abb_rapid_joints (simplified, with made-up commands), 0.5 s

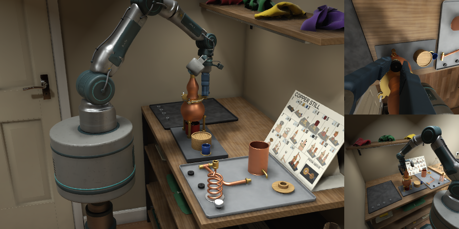R joints -21 34 94 -9 59 -129, 558 163 228, -6 -17 -98, -41 -89 18, 26. Torso joints 272. Base. Camera -52 -1566 825, 23 90 -36, 97 -25 -2
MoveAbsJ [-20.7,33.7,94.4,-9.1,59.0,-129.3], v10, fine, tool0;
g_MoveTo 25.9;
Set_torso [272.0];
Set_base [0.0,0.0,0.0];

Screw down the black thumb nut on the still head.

MoveAbsJ [-17.3,35.1,91.8,2.9,63.1,-76.6], v100, fine, tool0;
g_MoveTo 17.0;
Set_base [0.0,-0.1,0.0];
